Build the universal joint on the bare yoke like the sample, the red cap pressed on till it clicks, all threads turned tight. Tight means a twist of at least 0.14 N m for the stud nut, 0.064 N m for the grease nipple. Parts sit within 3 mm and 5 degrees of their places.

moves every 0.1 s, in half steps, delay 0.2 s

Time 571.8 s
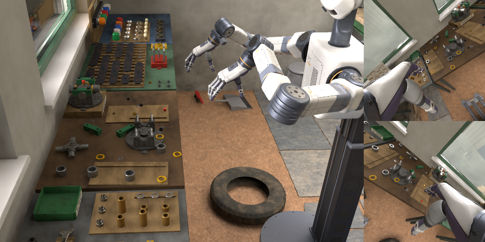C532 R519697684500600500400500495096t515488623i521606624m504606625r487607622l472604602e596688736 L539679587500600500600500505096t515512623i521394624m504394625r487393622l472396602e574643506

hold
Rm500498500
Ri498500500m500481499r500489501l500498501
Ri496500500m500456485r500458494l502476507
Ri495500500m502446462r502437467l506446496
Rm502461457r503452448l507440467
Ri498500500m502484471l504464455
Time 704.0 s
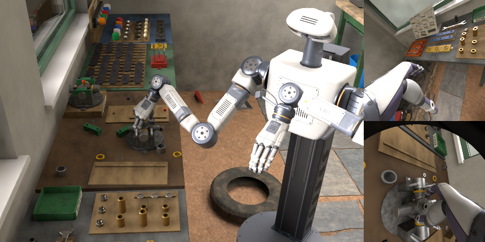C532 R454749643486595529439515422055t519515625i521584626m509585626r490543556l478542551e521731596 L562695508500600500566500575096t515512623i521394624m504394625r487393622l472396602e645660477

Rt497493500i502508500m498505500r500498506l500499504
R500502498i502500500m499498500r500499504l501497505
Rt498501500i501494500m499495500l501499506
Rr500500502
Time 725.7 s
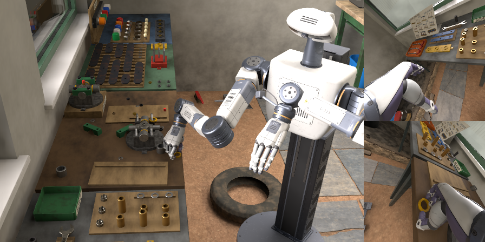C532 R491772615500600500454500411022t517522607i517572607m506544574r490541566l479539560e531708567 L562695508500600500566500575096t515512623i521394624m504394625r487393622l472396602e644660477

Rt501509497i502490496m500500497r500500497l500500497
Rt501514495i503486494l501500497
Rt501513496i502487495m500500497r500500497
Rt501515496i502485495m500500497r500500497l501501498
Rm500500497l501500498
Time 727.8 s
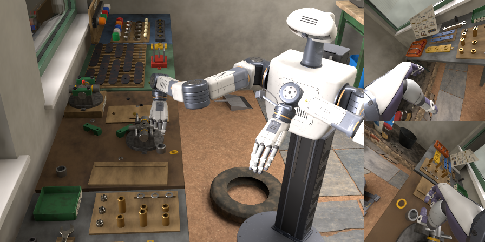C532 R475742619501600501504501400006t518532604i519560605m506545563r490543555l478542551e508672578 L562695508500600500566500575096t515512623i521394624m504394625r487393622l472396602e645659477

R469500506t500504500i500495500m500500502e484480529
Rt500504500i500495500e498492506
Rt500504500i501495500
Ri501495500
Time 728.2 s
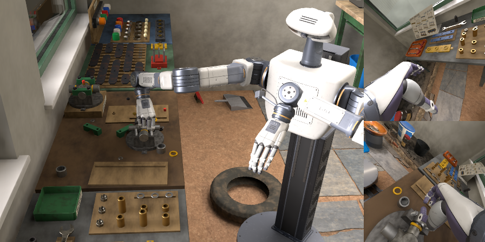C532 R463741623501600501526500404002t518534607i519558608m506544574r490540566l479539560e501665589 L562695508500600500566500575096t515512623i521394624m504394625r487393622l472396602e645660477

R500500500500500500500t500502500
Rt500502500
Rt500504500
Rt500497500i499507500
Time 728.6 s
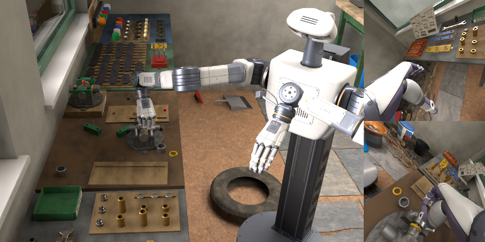C532 R463741622501600501526501403000t518538607i519552608m506543574r490540566l479539560e501664589 L562695508500600500566500575096t515512623i521394624m504394625r487393622l472396602e645660477

R512500497500504500500t499484499i498519499e504484498
R529500492500508500500t497478500i497522499e510462495
R551500486500514500500t498483500i497517499e521440490
R572502481500520500500e529428486
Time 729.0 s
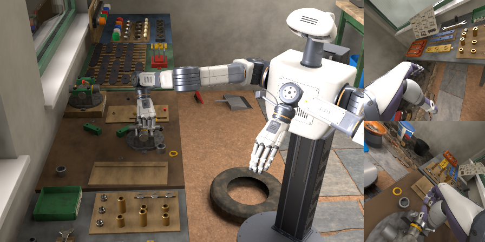C532 R464741622501600501525500403003t518534607i519560608m506543574r490540566l479539560e501663589 L562695508500600500566500575096t515512623i521394624m504394625r487393622l472396602e645660477

R576514482500524500500e525440492
R565532483500526500500i500501500e517472491
R549558486500526500500
R535576491500526500500
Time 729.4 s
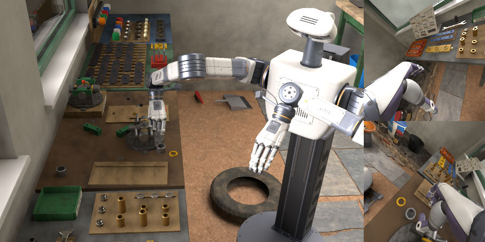C532 R477742619500600500512500401029t516517607i516577607m506543574r490540566l479539560e506650587 L562695508500600500566500575096t515512623i521394624m504394625r487393622l472396602e644659477

R527582494500522500500
R520576496500518500500e486554497
R514554497500512500500e492546493
R508532499
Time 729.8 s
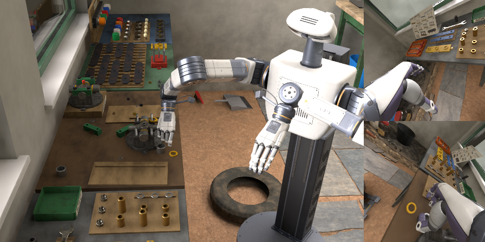C532 R486757616500600500493500400029t516517607i516577607m506543574r490540566l479539560e505656585 L562695508500600500566500575096t515512623i521394624m504394625r487393622l472396602e644660477

R502514498
hold
hold
R500500500
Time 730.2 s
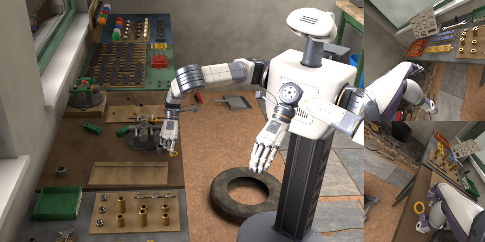C532 R488765616500600500488500401029t516517607i516577607m506543574r490540566l479539560e504662585 L562695508500600500566500575096t515512623i521394624m504394625r487393622l472396602e645659477

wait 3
R500514502
R498526502498500500500
R498530502
R500528500
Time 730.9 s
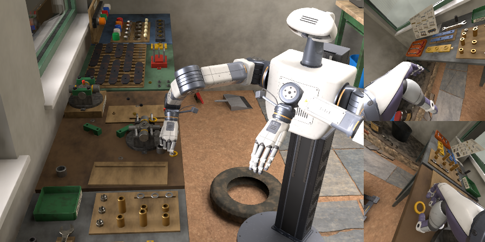C532 R488767616500600500488500401029t516517607i516577607m506543574r490540566l479539560e504663585 L562695508500600500566500575096t515512623i521394624m504394625r487393622l472396602e645659477

R500522500
R500514500
hold
R500506500
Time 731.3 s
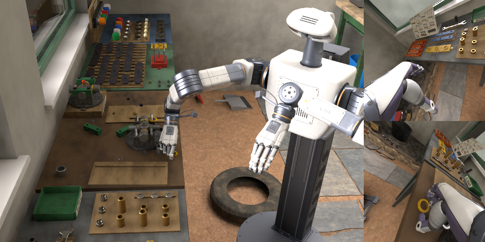C532 R487772616500600500488500401029t516517607i516577607m506543574r490540566l479539560e502668586 L562695508500600500566500575096t515512623i521394624m504394625r487393622l472396602e645659477

Rt501499500
hold
Rt501505500i500495501
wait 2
Ri501495500
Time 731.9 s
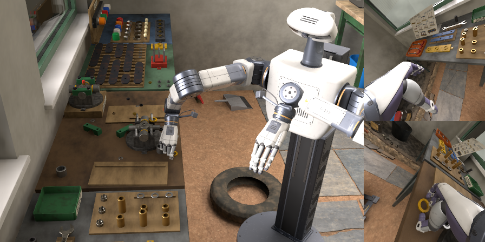C532 R487772616500600500488500401025t516519606i516575607m506543574r490540566l479539560e502669586 L562695508500600500566500575096t515512623i521394624m504394625r487393622l472396602e645659477

Rt501502500
Ri501495500
Rt501500500i500498500r500500499
Rt501506499i501493498m500500497r500500497l500501498
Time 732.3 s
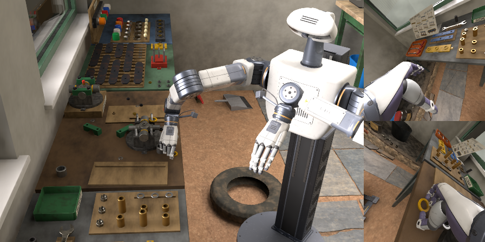C532 R487772616500600499488499401021t516522606i517571607m506543574r490540566l479539560e502669586 L562695508500600500566500575096t515512623i521394624m504394625r487393622l472396602e645659477

Rt501512496i502488495l501500497
Rt501514496i502487495m500500497r500500497l501500497
Rt501516495i502485494m500500497r500500497l501500497
Rm500500497r500500497
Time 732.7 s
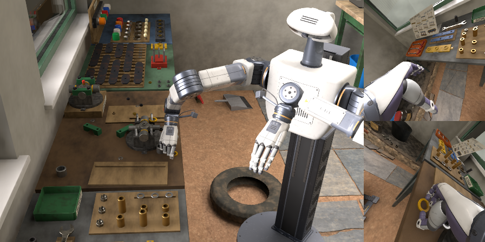C532 R487772616500600500488500401019t516522606i517570607m506543571r490540564l479539557e502669586 L562695508500600500566500575096t515512623i521394624m504394625r487393622l472396602e645659477

Rm500500497r500500497l500500498
Rm500500497r500500497l500500498
hold
Rm500500497r499501498l500501498
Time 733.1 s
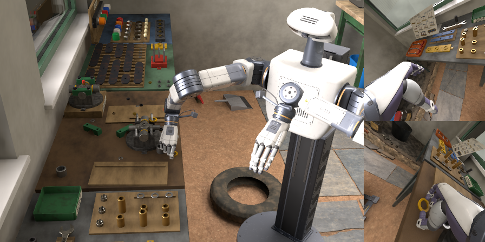C532 R487772616500600500488500401019t516523606i517570607m506544568r491540560l479539554e502669586 L562695508500600500566500575096t515512623i521394624m504394625r487393622l472396602e645659477

R500498500
R500490500
R498474502m500501498r500501499l500501499
R494456502500496500500e506466498
R484436505500486500500e508456499
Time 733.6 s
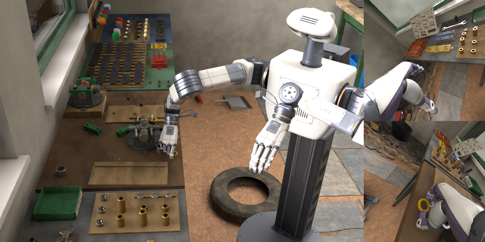C532 R487771616500600500488500401019t516523607i517570607m506544564r490541558l479540552e502668586 L562695508500600500566500575096t515512623i521394624m504394625r487393622l472396602e645660477

R471422508500478500500m500501500r500501499l500501499e510454499
R463414509500472500500e510454501
R455412511500466500500e508458505
R447424514500464500500e497472516
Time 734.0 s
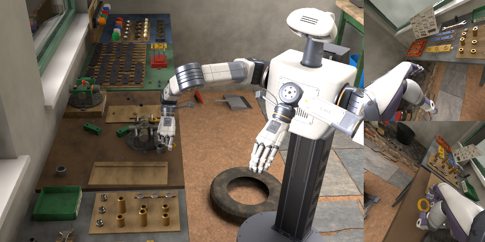C532 R484759617500600500497500400020t516523607i517569607m506545563r490542557l478541551e504660586 L562695508500600500566500575096t515512623i521394624m504394625r487393622l472396602e645660477

R435442517500464500500
R420466520500466500500
R410486523500466500500
R406498525500466500500
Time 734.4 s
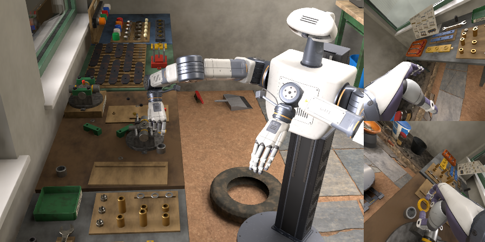C532 R473742620500600500523500403020t516523607i517569607m506545563r490542556l478542551e504653588 L562695508500600500566500575096t515512623i521394624m504394625r487393622l472396602e645659477

R408504523500468500500
R422508518500474500500
R441512513500480502500
R465514507500488502500
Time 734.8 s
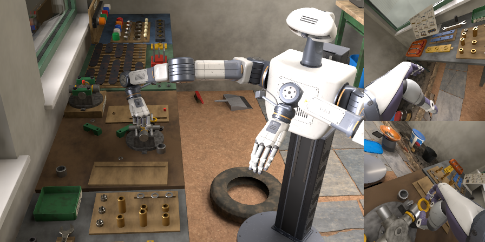C532 R453741625501600500546499411020t516523607i517569607m506545563r490542556l478542551e495661600 L562695508500600500566500575096t515512623i521394624m504394625r487393622l472396602e645659477

R486512501
R496506498
hold
R500500500
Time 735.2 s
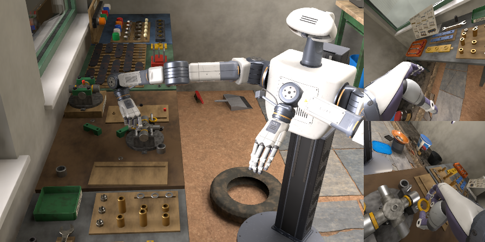C532 R445743627501600500554500416020t516523607i517569607m506545563r490542556l478542551e492667608 L562695508500600500566500575096t515512623i521394624m504394625r487393622l472396602e645659477

hold
hold
R500500500
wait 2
R500504500502500498500
R498510498504500498500
R498522498504500498500
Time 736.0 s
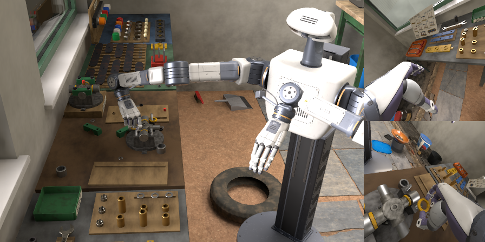C532 R445744627500600500554500416020t516523607i517569607m506545563r490542556l478542551e492667608 L562695508500600500566500575096t515512623i521394624m504394625r487393622l472396602e645659477

R498532500
R496536502e497520510
R496536500e495516514
R498526498e497512508
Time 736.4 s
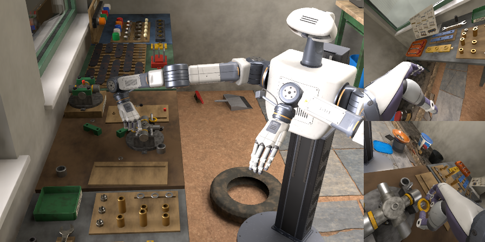C532 R444748627502600502554501416020t516523607i517569607m506545563r490542556l478542551e491671608 L562695508500600500566500575096t515512623i521394624m504394625r487393622l472396602e645659477

R500514500e500508502
R500506500e500506500
hold
hold
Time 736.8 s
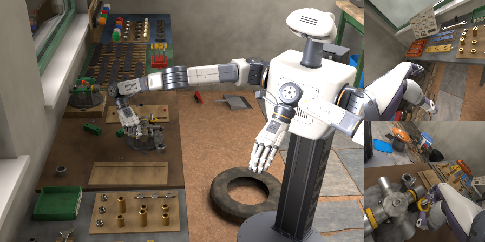C532 R444754627502600502554501416020t516523607i517569607m506545563r490542556l478542551e491674610 L562695508500600500566500575096t515512623i521394624m504394625r487393622l472396602e645660477

hold
Rt500508497i501492497
Rt500499500i500499500
Rt500498500i500502500
Rt499495500i499504500
Rt498496500i499505500
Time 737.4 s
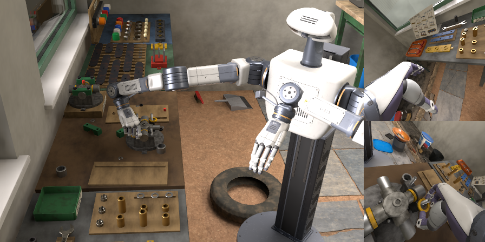C532 R444754627501600502554501416021t516522607i517570607m506545563r490542556l478542551e491674610 L562695508500600500566500575096t515512623i521394624m504394625r487393622l472396602e645659477

Rt500497500m500499502r500499501l500499501
Rt501499500m500499505r500497503
Ri500501500m500500506r500499506l501498505
Rm500500506r500499505l501499503
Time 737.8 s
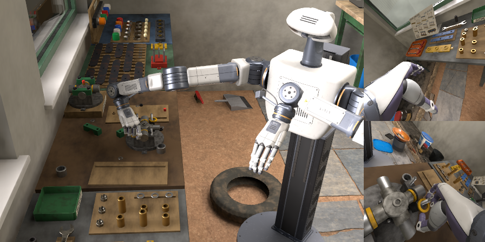C532 R444754627501600502554501416028t515517607i516575607m506545564r490541557l478541551e491674610 L562695508500600500566500575096t515512623i521394624m504394625r487393622l472396602e645659477

Rm500500505l501499506
Rm500499504r500500502
Rm500499503r500500502
Rr500500502l500500502
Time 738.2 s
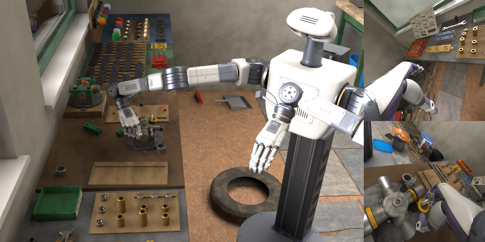C532 R444754627501600502554501416028t516517607i516576607m506544572r490540562l479539557e491674610 L562695508500600500566500575096t515512623i521394624m504394625r487393622l472396602e645659477

R500494500r500500502
R500486500
R502472500r500500501
R504458502
R504454504
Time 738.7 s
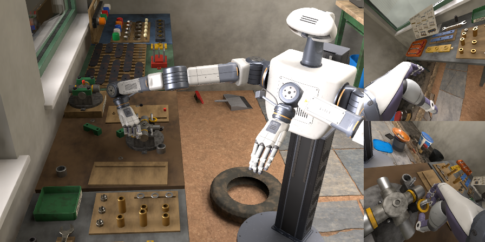C532 R444752627501600502554501416027t516517607i516576607m506543574r490540565l479539560e491673610 L562695508500600500566500575096t515512623i521394624m504394625r487393622l472396602e645659477

R506460504
R506474504
R504490502
hold
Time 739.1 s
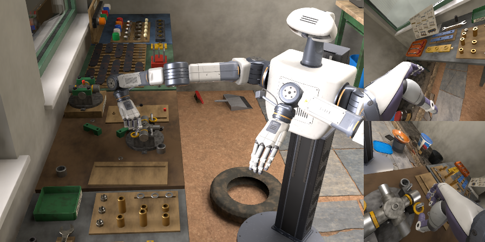C532 R445744628501600502554501416027t516517607i516576607m506543574r490540566l479539560e492668608 L562695508500600500566500575096t515512623i521394624m504394625r487393622l472396602e645659477

hold
hold
Rt500499504i499503506
Rt501492512i498512514
Rt501481516i499523515
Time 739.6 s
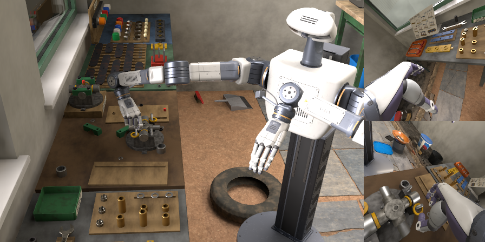C532 R445742628501600502554501416027t516517607i516576607m506543574r490540566l479539560e492667607 L562695508500600500566500575096t515512623i521394624m504394625r487393622l472396602e645659477

Rt500475511i500524508
Rt501480504i501514502
Rt499491500i501505500
Rt498497499
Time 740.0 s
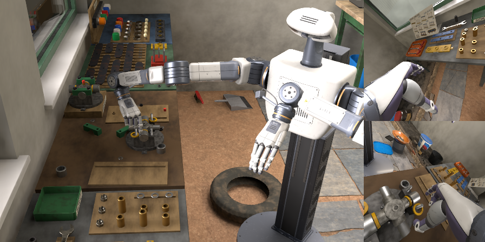C532 R445742628502600502554501416059t517498624i514601624m506543574r490540566l479539560e492667607 L562695508500600500566500575096t515512623i521394624m504394625r487393622l472396602e645659477

hold
Rt499506501i500495501
R500498502500508498500t499516501i499488501
R502494504502518494500i500489500
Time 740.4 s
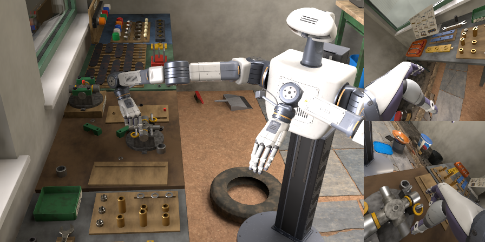C532 R445742628502600502554501416070t516489623i515604624m506543574r490540566l479539560e492667607 L562695508500600500566500575096t515512623i521394624m504394625r487393622l472396602e645659477

R503490508505532488500t500511500i500492499
R505488512505544484500t500512500i500491499e499482514
R505486514505552482500t500506500i500488500
R505484516505554482500t500505500i500495500
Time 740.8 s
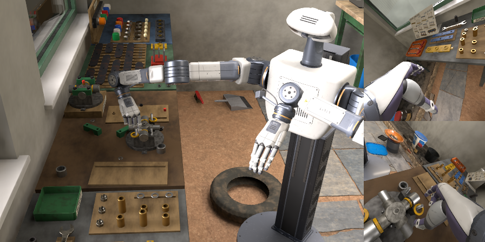C532 R446741629506600504543500410047t515505624i515590625m506543574r490540566l479539560e492666608 L562695508500600500566500575096t515512623i521394624m504394625r487393622l472396602e645659477

R505484516503554482500t500503500i500496500
R505486516499554482500
R505486516497554482500t500498500i500499500
R507486519497554482500t501507499i501492499m500500499r500500499l500500499
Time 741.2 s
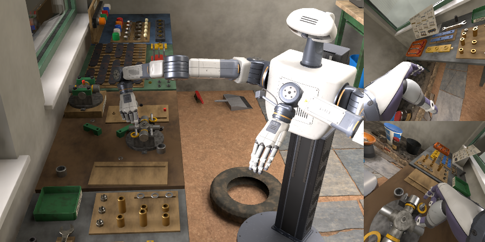C532 R447738632520598501505500400035t515513625i515581625m506543574r490540566l479539560e492662611 L562695508500600500566500575096t515512623i521394624m504394625r487393622l472396602e645660477

R507486517495554482500t500502500i500499500m500500501r500500501l501500500e501476516
R507486517493554481500t500508499i500492499m500500499r500501499l500500499
R508490521491554483500t500498500i500503500m500500501r500500501l500500501
R510492523489554485500t500498500
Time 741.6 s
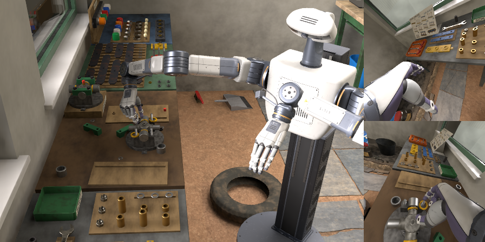C532 R449735635532594488465500406028t515517624i516575625m506543574r490540565l479539559e491658614 L562695508500600500566500575096t515512623i521394624m504394625r487393622l472396602e645660477

R510496523487554485500i500505501
R512500525487554485500
R514502525485554487500l500500499e502478522
R514502523485554491500e502478522
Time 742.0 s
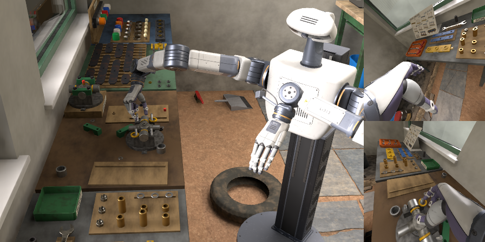C532 R451733639534588467431500428030t515516624i515578625m506543575r490540566l479539560e492654618 L562695508500600500566500575096t515512623i521394624m504394625r487393622l472396602e645660477

R514502523485554493500e505476518
R516502523483554493500
R516502523482554495500
R516502523482554497500
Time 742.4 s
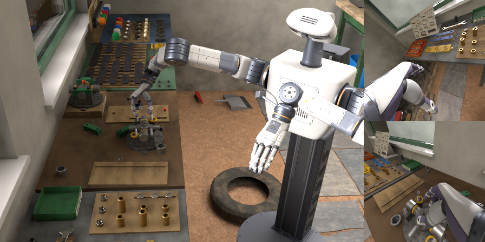C532 R454733643523581446408500461031t515516624i515579626m506543575r490540566l478539559e492650622 L562695508500600500566500575096t515512623i521394624m504394625r487393622l472396602e645660477

R516502521482552499500
R518502521480554500500
R518502521480554502500
R518504521482554503500
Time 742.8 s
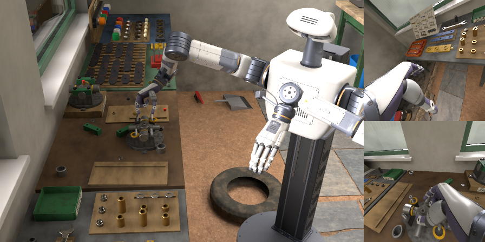C532 R456733647499572430400500500031t515515624i515579626m506543575r490540566l478539559e493646626 L562695508500600500566500575096t515512623i521394624m504394625r487393622l472396602e645660477

R517506519484554505500e508480529
R517508517483554507500
R517508515483554509500
R517510515485554511500
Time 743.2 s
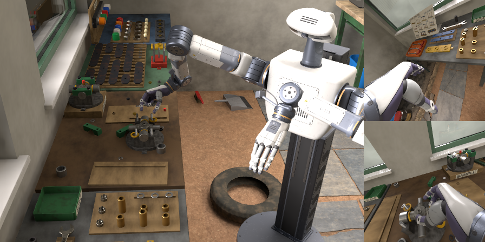C532 R459733652468561428408500540031t515515624i515579626m506543575r490540566l478539559e494642632 L562695508500600500566500575096t515512623i521394624m504394625r487393622l472396602e645660477

R517510513487554513500
R517512513489552515500
R517510513489554515500e500514550
R515512513491552515500e498518554
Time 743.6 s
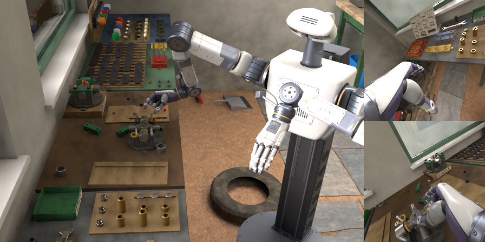C532 R462735656437549441432500573031t515515624i515578626m506543575r490540566l478539559e495641638 L562695508500600500566500575096t515512623i521394624m504394625r487393622l472396602e645660477

R511516511493546513500
R509520509495536512500
R506520506497522508500
R502518504498510504500
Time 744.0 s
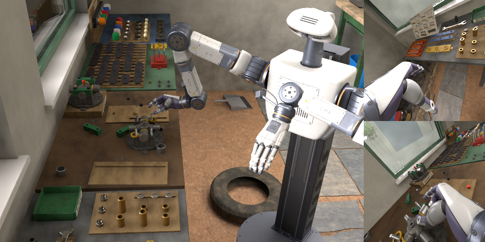C532 R464737659414538466463500593031t515515624i515578626m506543575r490540566l478539559e494645649 L562695508500600500566500575096t515512623i521394624m504394625r487393622l472396602e645659477

hold
hold
hold
hold
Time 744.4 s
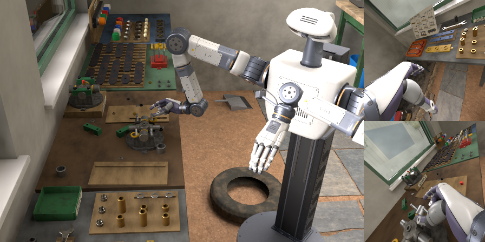C532 R464740660409534475473500596031t515515624i515578626m506543575r490540566l478539559e493651653 L562695508500600500566500575096t515512623i521394624m504394625r487393622l472396602e645660477

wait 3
R500512500e507514541
R500524498e514532573
R500534500502502500500e519544588
R500536498e524554584
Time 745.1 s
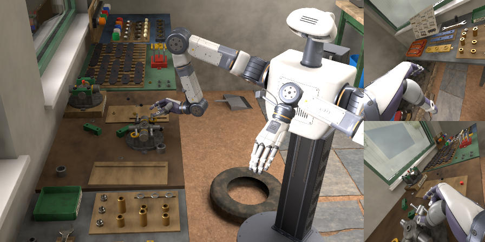C532 R464741660409534475473500596031t515515624i515578626m506543575r490540566l478539559e494652657 L562695508500600500566500575096t515512623i521394624m504394625r487393622l472396602e645659477

R500534498e523550570
R500530498e520542554
R500522500e515534535
R502514500e510520523
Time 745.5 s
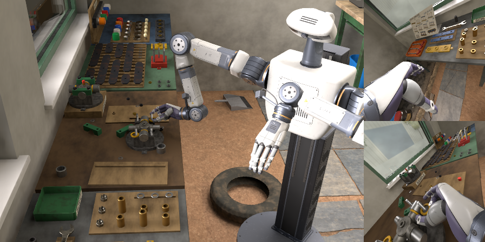C532 R464748660409534476474500597031t515515624i515578626m506543575r490540566l478539559e499662674 L562695508500600500566500575096t515512623i521394624m504394625r487393622l472396602e645660477

Re505508510
R500502500
hold
R500500500
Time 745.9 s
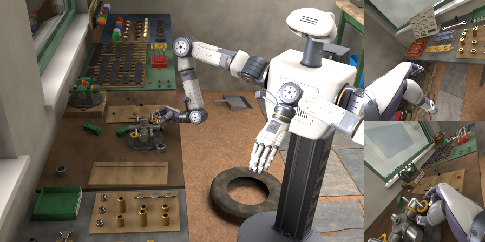C532 R465752660409534476474499597031t515515624i515578626m506543575r490540566l478539559e501667679 L562695508500600500566500575096t515512623i521394624m504394625r487393622l472396602e645660477

hold
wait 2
R502500500
hold
hold
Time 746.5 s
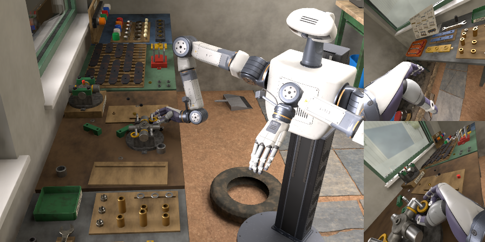C532 R465752660409534476474499597031t515515624i515578626m506543575r490540566l478539559e501667679 L562695508500600500566500575096t515512623i521394624m504394625r487393622l472396602e645660477

hold
Rt500505500i500495500
hold
Rt500505500i500495500
Rt500504500i500494500
Rt500503500i500494500
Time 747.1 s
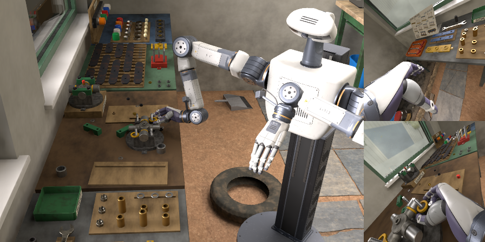C532 R465752660409534476474499597025t515519624i515575626m506543575r490540566l478539559e501667679 L562695508500600500566500575096t515512623i521394624m504394625r487393622l472396602e645660477

Rt500503500i500494500
Ri500496499m500500499r500500499
Rt501508499i501492498m500500497r500501498l501500498
Rt501513497i502488496r500500497
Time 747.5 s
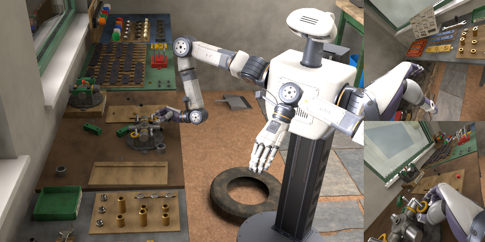C532 R465752660409534476474499597021t515521624i515570626m506543575r490540566l478539559e501667679 L562695508500600500566500575096t515512623i521394624m504394625r487393622l472396602e645660477

Ri501488497m500500497r500500497l501500497
Rt501514497i501487497m500500497r500500497
Rm500500497r500500497l500500498
Rm500500497r500500497l500500498
